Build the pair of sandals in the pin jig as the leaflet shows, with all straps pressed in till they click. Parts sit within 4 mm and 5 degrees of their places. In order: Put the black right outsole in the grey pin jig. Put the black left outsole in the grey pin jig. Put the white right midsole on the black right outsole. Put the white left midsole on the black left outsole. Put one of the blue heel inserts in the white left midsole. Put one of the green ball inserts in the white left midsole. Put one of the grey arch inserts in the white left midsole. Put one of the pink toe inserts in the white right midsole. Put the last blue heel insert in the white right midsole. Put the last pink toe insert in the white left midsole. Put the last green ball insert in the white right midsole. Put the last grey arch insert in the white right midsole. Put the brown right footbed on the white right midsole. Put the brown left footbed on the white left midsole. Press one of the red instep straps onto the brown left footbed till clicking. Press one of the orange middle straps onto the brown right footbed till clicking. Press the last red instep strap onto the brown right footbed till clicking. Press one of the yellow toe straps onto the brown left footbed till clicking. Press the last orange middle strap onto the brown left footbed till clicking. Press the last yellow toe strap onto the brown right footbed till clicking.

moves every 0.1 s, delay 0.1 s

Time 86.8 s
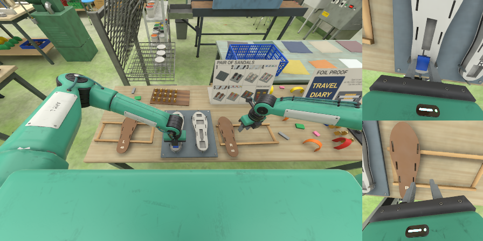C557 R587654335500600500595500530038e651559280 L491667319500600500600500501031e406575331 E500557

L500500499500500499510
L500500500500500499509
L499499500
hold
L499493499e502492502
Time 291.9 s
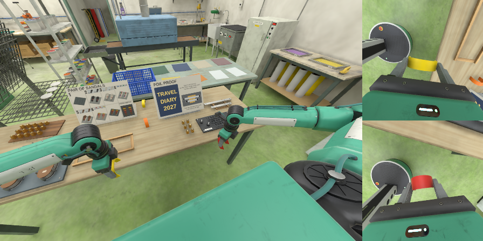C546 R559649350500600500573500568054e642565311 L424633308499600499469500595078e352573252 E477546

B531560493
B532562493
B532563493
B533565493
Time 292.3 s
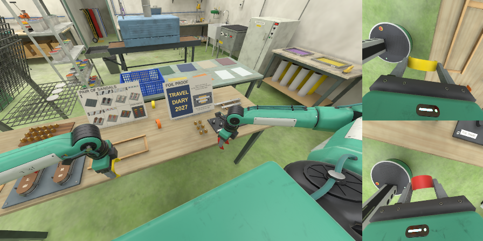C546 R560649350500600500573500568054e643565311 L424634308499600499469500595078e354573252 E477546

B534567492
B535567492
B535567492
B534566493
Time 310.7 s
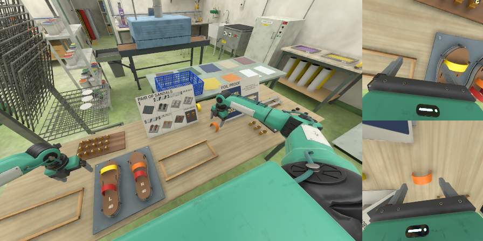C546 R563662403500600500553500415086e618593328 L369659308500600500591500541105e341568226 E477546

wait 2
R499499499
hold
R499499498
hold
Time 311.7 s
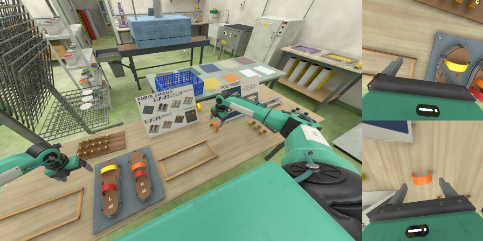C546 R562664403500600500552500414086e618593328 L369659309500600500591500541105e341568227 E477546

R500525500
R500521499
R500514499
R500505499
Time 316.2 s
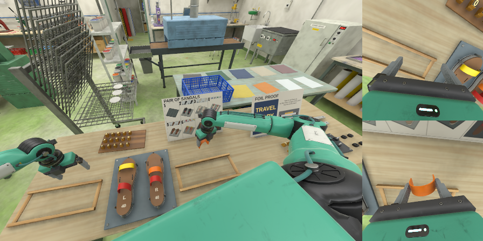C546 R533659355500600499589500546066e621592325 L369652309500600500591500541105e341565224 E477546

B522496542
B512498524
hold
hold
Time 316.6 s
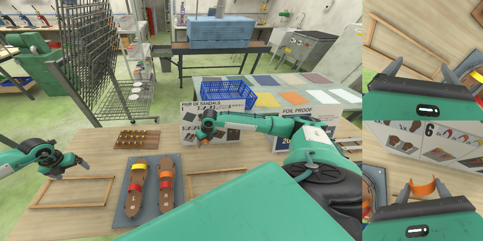C546 R533659355500600499589500546066e622592325 L369652308500600500591500541105e341565223 E477546

hold
hold
hold
L500500500
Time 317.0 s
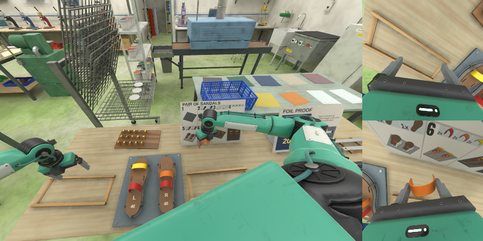C546 R533658355500600500589500546066e621592326 L369651309500600501591500541105e340565225 E477546

hold
hold
hold
hold
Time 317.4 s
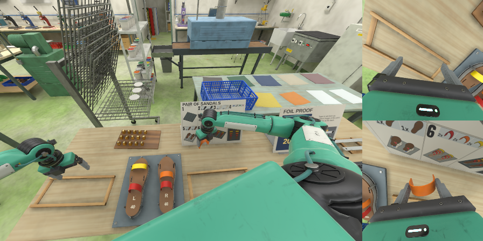C546 R533658355500600500589500546066e621592326 L369651308500600500591500541105e341565225 E477546

R500490499
R497481497
R486476492500502500500
R472478485500504500500
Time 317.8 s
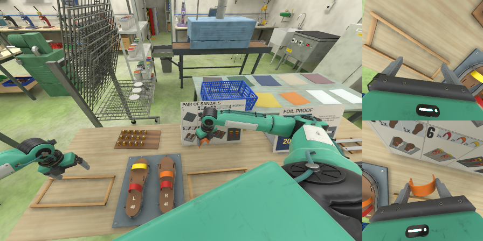C546 R533655355500600500589500546066e621591326 L369651308500600500591500541105e341565225 E477546

R457483478500505500500
R447488472500506500500
R443493470500507500500
R442496469500508500500e441526521
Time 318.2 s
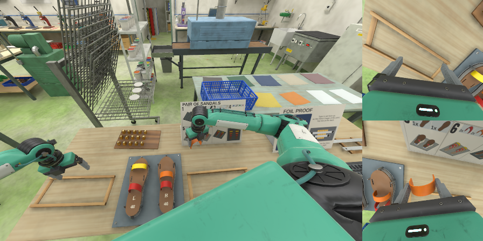C546 R516648347500600500592500540066e608598333 L369651309500600500591500541105e341565225 E477546

R442498469500507500500e438524517
R443499470500507500500e437520514
R442500470500507501500e436509515
R442500470500507501500e436497517
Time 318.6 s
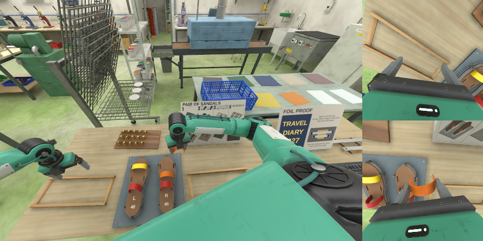C546 R492647334501600500596500529066e583608341 L369651308500600500591500541105e341565225 E477546

R442499470500508501500e434494513
R443500470500508500500e434499505
R443502469500507501500e434495502
R444505470500507501500e437497496
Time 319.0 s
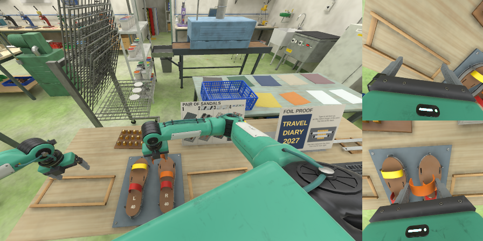C546 R467647322501600500598499519066e556607346 L369651308500600500591500541105e341565225 E477546

R447512473500507501500e443505488
R454519476499506501500e453512482
R468527482500504501500
R483530490500502501500
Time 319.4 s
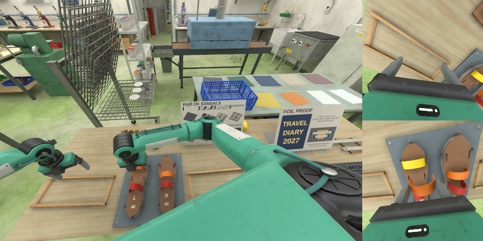C546 R445652311501600500600499509066e532608342 L369651308500600500591500541105e342565225 E477546

R495525496
R500516499
R502507500
hold
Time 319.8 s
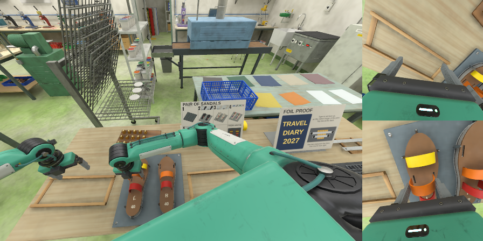C546 R440662308500600500600500507066e528613338 L369651309500600500591500541105e341565225 E477546

hold
hold
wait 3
R502500500
hold
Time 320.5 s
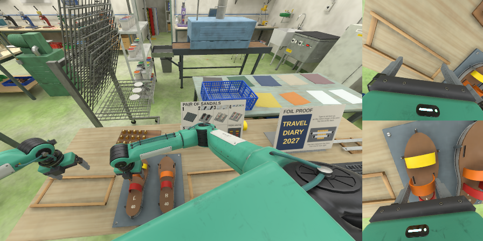C546 R440663308500600500600500507066e528614338 L369651309500600500591500541105e341565225 E477546

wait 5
R502500499
R504501499
R504502499
R503503499
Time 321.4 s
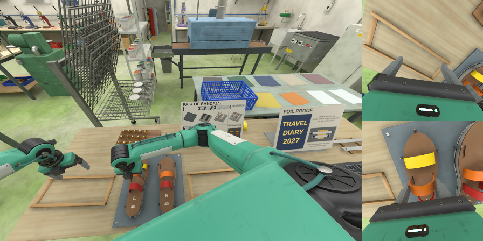C546 R441664308500600500600500507066e529614338 L369651309500600500591500541105e341565225 E477546

R501503499
R501504499
R501504499
R502505500
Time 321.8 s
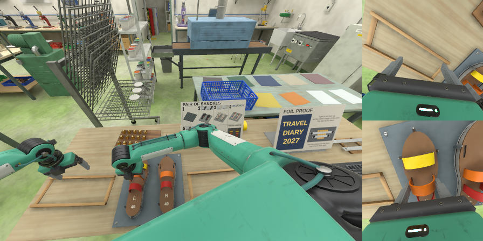C546 R441665308500600500600500507066e529615337 L369651309500600500591500541105e341565225 E477546

R501505500
R501505500
R501504499
R501504499
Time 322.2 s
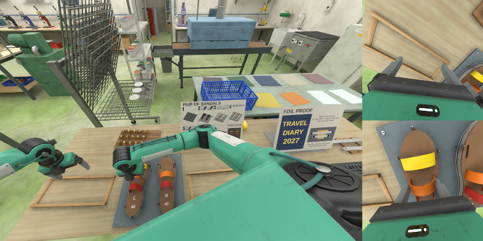C546 R441668308500600500600500507066e530616337 L369651309500600500591500541105e341565225 E477546

R501505499
R501505500
R501507500
R501509500
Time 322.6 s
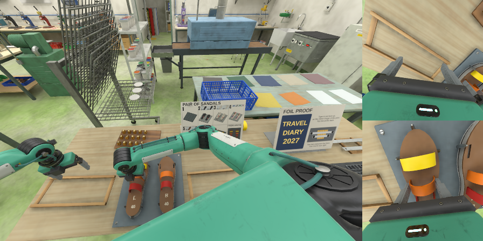C546 R441669308500600500600500507066e530616336 L369651309500600500591500541105e341565225 E477546

R501511500
R501513500
R501515500
R501500500
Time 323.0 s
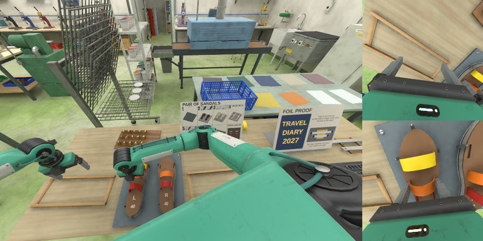C546 R440670308500600500600500507066e529617337 L369651309500600500591500541105e341566226 E477546

hold
hold
hold
hold
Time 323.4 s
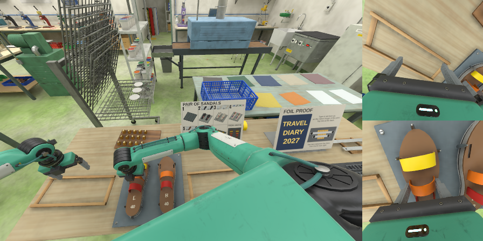C546 R441669308500600500600500507066e530617336 L369651309500600500591500541105e341565225 E477546

hold
R501500500500500500511
hold
hold
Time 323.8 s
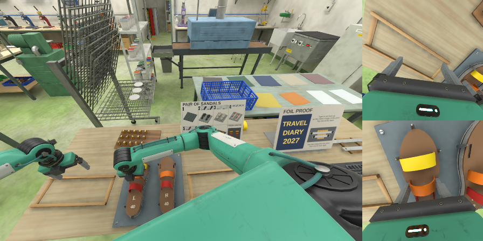C546 R441669308500600500600500507076e530617336 L369651309500600500591500541105e341565225 E477546

hold
R502495499
R502486499
R501472500
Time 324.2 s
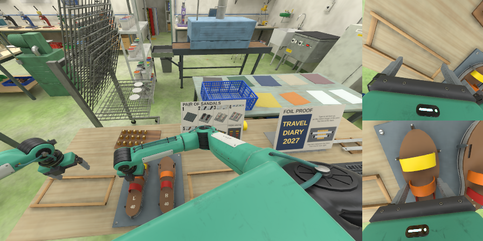C546 R441669308500600500600500507077e530617336 L369651309500600500591500541105e341565225 E477546

R501455500500499500500
R504441501500499500521e494474515
R511434504500498500500e498454527
R521436508500496500500e507440534
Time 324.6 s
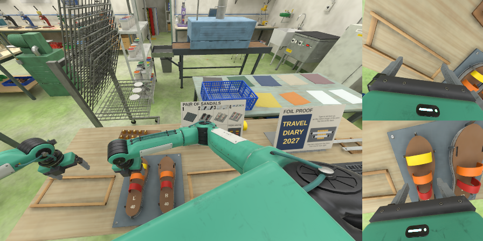C546 R441652308500600500600500508083e528610340 L369651308500600500591500541105e341565225 E477546

R533442514500493500500e522437534
R544452518500491500500e537448527
R553465523500489500500e552464520
R559478525500488500500
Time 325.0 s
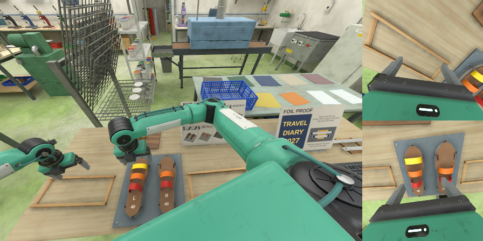C546 R454628313499600501599501517098e537586353 L370651309500600500591500541105e342565225 E477546

R562490526500488499500
R562496527500488499500
R562499527500487500500
R563500527501487500500
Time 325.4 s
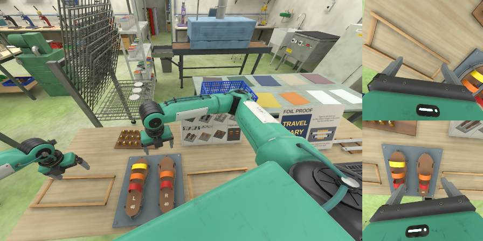C546 R478622324499600501594500534098e564580356 L369651308500600500591500541105e341565224 E477546

R563500526501487500500e574486482
R563500527501487500500
R562500527501488500500
R562500526500488500500
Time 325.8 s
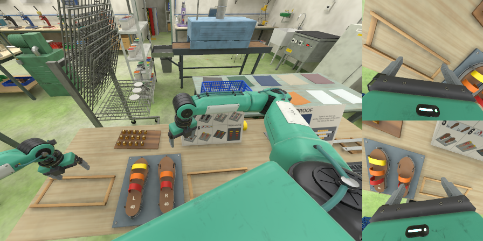C546 R503622336498600502586501551098e596575348 L369651308500600500591500541105e341565224 E477546

R562499526500487500500
R561500526501487499500
R561500527501487500500
R561499526501487500500
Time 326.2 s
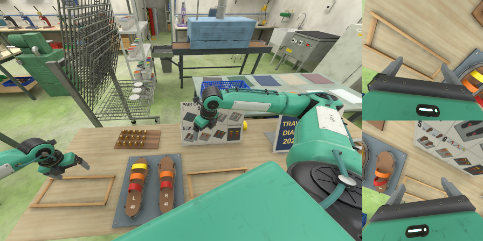C546 R529622348498600502575500566098e622570332 L369651308500600500591500541105e341565225 E477546

R562499526501487500500
R561499526501487500500
R560499526501487500500
R561499527501487500500
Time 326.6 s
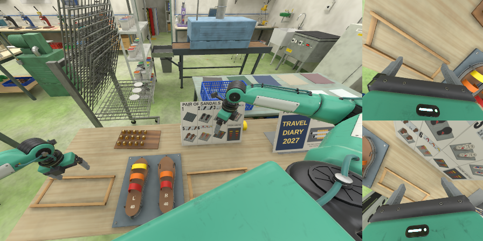C546 R555622359497600502561500579098e639563313 L369651309500600500591500541105e341565225 E477546

R561499527501487500500
R561499527500487500500
R559499527500487500500
R559499530501487500500
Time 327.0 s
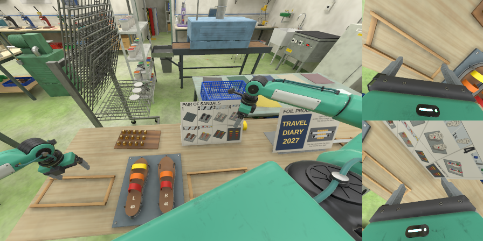C546 R580622371496600501546501589098e645558301 L369651309500600500591500541105e340565225 E477546

R556499532501487500500
R554499536501486500500
R548500541501486500500
R540502544501487500500
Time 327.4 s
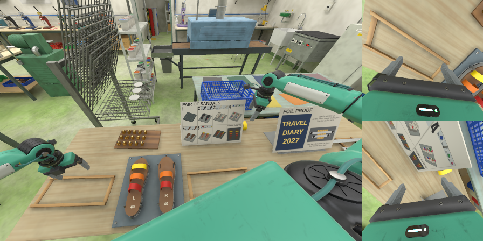C546 R604622385495600501528501596098e646557300 L369651309500600500591500541105e340565225 E477546

R528508544501489500500
R518520540501491500500e480515536
R511539532501493499500e479516533
R507555524501495499500e479519530
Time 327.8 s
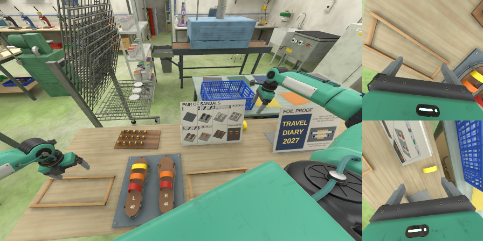C546 R618627402493600500512501599098e640562311 L369651309500600500591500541105e340565225 E477546

R504565514501497499500e481521525
R501564508501498500500
R499555503
R498544500
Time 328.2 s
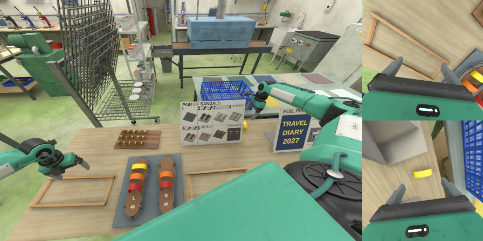C546 R621651410494600500507501600098e633570320 L369651308500600500591500541105e340565224 E477546

R499528499
R499516499
R499506499
hold
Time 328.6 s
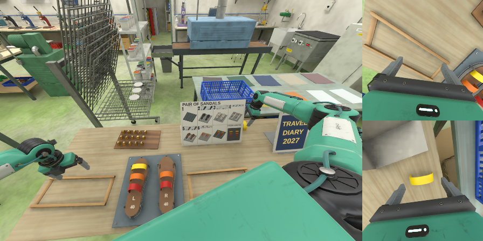C546 R621666410494600500506500600098e629576323 L369651308500600500591500541105e340565224 E477546

hold
hold
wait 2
R498498498
hold
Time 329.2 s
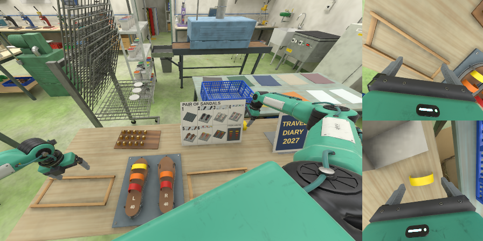C546 R621666410494600500506500600098e629576323 L369651308500600500591500541105e340565224 E477546

hold
R500505497
R500513496
R500518496500500499500
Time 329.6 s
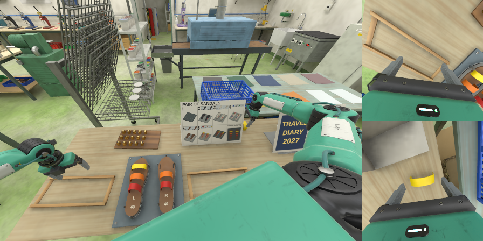C546 R620668410494600500506500600098e629576323 L369651308500600500591500541105e341565225 E477546

R500517497
R500513498
R499508499
hold
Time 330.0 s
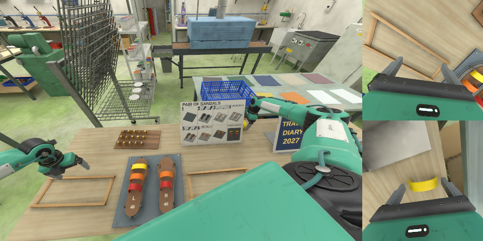C546 R621675409494600500506500600098e627580324 L369651308500600500591500541105e340565224 E477546

hold
hold
R500499499500500500471
hold
hold
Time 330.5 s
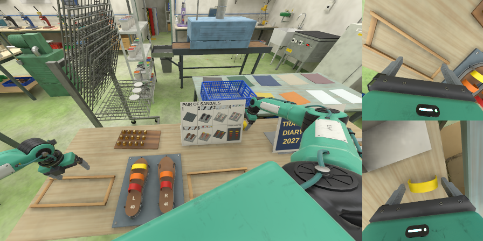C546 R620676409494600500506500600088e627580324 L369651308500600500591500541105e340565225 E477546

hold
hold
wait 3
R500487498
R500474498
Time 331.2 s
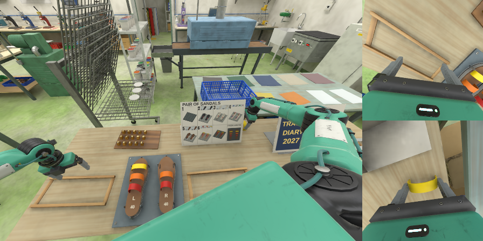C546 R620675409494600500506500600078e627580324 L369651308500600500591500541105e340565224 E477546

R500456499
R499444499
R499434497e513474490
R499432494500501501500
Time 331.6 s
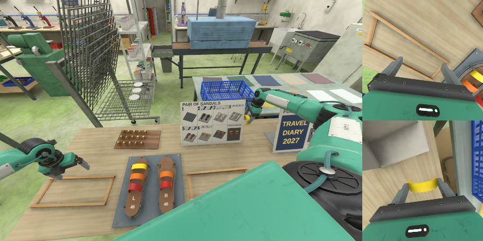C546 R620656409495600500506500600069e632573321 L369651308500600500591500541105e340565224 E477546

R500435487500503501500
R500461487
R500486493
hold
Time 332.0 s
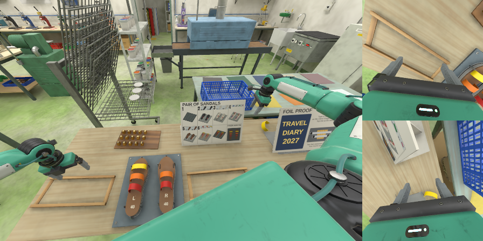C546 R620635406494600501509500600069e638565314 L369651309500600500591500541105e340566225 E477546

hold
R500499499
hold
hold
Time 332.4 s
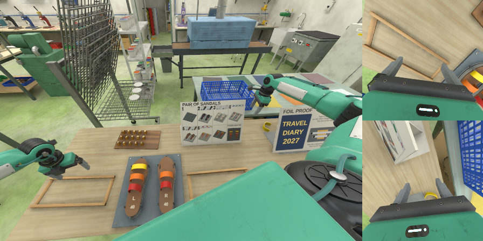C546 R621636405494600500509500600069e638565314 L369652308500600500591500541105e340566225 E477546

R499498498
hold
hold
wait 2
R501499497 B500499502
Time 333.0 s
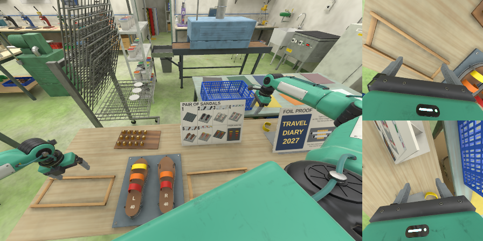C546 R620635405494600500509500600069e638565314 L369652309500600500591500541105e340566225 E477546

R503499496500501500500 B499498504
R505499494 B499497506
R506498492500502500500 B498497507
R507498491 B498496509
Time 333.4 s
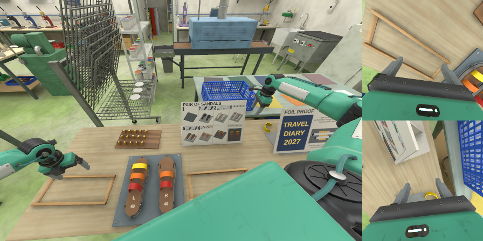C546 R622636404494600500510500599069e639564312 L369652308500600500591500541105e340566225 E477546

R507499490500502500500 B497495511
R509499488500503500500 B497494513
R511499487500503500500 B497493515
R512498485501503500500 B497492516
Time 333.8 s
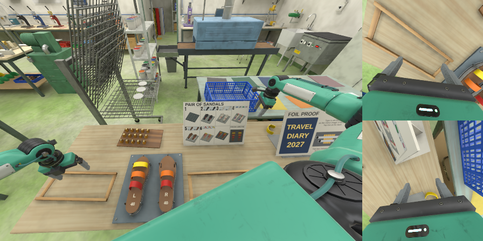C546 R626636400494600501514500599069e641563308 L369652309500600500591500541105e340566226 E477546

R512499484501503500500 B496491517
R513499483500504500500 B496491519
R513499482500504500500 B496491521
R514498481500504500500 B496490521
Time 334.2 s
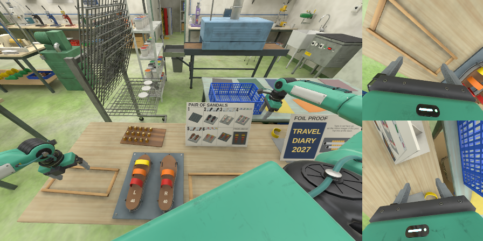C546 R631636394494600502519500598069e645559302 L369651309500600500591500541105e340566226 E477546

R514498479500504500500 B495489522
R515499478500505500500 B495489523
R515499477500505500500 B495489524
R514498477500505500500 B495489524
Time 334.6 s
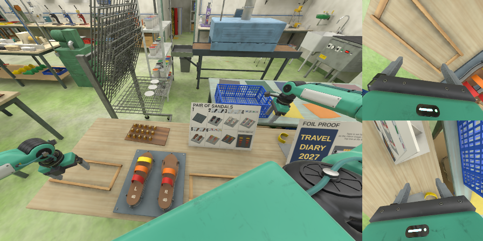C546 R637636385494600502526500597069e648555294 L369651309500600500591500541105e340566226 E477546

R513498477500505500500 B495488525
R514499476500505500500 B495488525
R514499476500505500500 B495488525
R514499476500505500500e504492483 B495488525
